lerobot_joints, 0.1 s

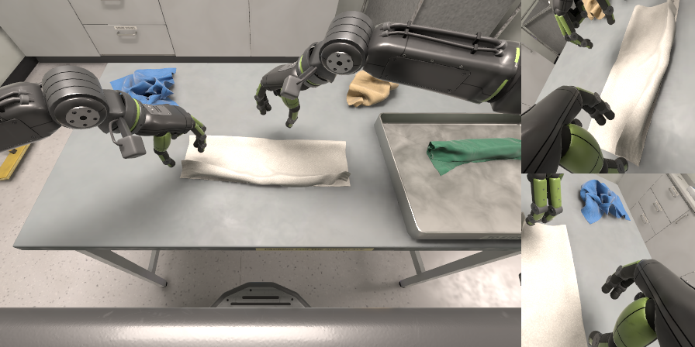R joints 88 35 -91 103 75 -55 24, 498 -36 920, -1 0 -100, 67 74 -1, 52, tips 15 13 124, 24 80 125, 6 80 125, -10 40 66, -21 39 59. L joints 78 64 -84 125 74 -54 16, 411 161 895, -2 0 -100, -66 75 2, 52, tips 15 -13 125, 24 -80 126, 6 -80 125, -10 -40 66, -22 -39 59. Torso joints 373. Base. Head 0 58. Camera 91 1 1327, 53 0 -85, 0 -100 0
{"right_j1.pos": 88.5, "right_j2.pos": 35.4, "right_j3.pos": -90.6, "right_j4.pos": 103.0, "right_j5.pos": 74.8, "right_j6.pos": -54.7, "right_j7.pos": 24.2, "right_grip.pos": 54, "right_thumb_x.pos": 14.5, "right_thumb_y.pos": 13.1, "right_thumb_z.pos": 124.1, "right_index_x.pos": 23.6, "right_index_y.pos": 79.9, "right_index_z.pos": 125.3, "right_middle_x.pos": 6.2, "right_middle_y.pos": 79.8, "right_middle_z.pos": 125.1, "right_ring_x.pos": -10.0, "right_ring_y.pos": 40.3, "right_ring_z.pos": 66.3, "right_little_x.pos": -21.2, "right_little_y.pos": 39.2, "right_little_z.pos": 59.5, "left_j1.pos": 77.9, "left_j2.pos": 63.6, "left_j3.pos": -84.0, "left_j4.pos": 124.8, "left_j5.pos": 74.2, "left_j6.pos": -53.9, "left_j7.pos": 15.7, "left_grip.pos": 54, "left_thumb_x.pos": 14.9, "left_thumb_y.pos": -13.1, "left_thumb_z.pos": 124.6, "left_index_x.pos": 23.7, "left_index_y.pos": -80.0, "left_index_z.pos": 125.7, "left_middle_x.pos": 6.4, "left_middle_y.pos": -80.4, "left_middle_z.pos": 125.4, "left_ring_x.pos": -10.3, "left_ring_y.pos": -40.5, "left_ring_z.pos": 65.7, "left_little_x.pos": -21.6, "left_little_y.pos": -39.1, "left_little_z.pos": 59.4, "t1.pos": 373.0, "forward.pos": 0.0, "left.pos": 0.0, "turn_left.pos": 0.0, "pan.pos": 0.0, "tilt.pos": 58.0}

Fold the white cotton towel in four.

{"right_j1.pos": 86.8, "right_j2.pos": 30.7, "right_j3.pos": -89.7, "right_j4.pos": 97.7, "right_j5.pos": 79.2, "right_j6.pos": -52.3, "right_j7.pos": 13.7, "right_grip.pos": 54, "right_thumb_x.pos": 14.6, "right_thumb_y.pos": 12.9, "right_thumb_z.pos": 124.1, "right_index_x.pos": 23.6, "right_index_y.pos": 79.7, "right_index_z.pos": 125.3, "right_middle_x.pos": 5.8, "right_middle_y.pos": 79.7, "right_middle_z.pos": 125.1, "right_ring_x.pos": -10.1, "right_ring_y.pos": 39.8, "right_ring_z.pos": 66.0, "right_little_x.pos": -20.9, "right_little_y.pos": 39.3, "right_little_z.pos": 59.6, "left_j1.pos": 76.9, "left_j2.pos": 63.9, "left_j3.pos": -84.0, "left_j4.pos": 123.3, "left_j5.pos": 79.0, "left_j6.pos": -50.9, "left_j7.pos": 4.5, "left_grip.pos": 54, "left_thumb_x.pos": 15.5, "left_thumb_y.pos": -13.4, "left_thumb_z.pos": 124.3, "left_index_x.pos": 23.7, "left_index_y.pos": -80.2, "left_index_z.pos": 125.7, "left_middle_x.pos": 6.4, "left_middle_y.pos": -80.6, "left_middle_z.pos": 125.4, "left_ring_x.pos": -10.5, "left_ring_y.pos": -40.6, "left_ring_z.pos": 64.9, "left_little_x.pos": -21.0, "left_little_y.pos": -39.0, "left_little_z.pos": 59.2, "t1.pos": 373.0, "forward.pos": 0.0, "left.pos": 0.0, "turn_left.pos": 0.0, "pan.pos": 0.0, "tilt.pos": 58.0}
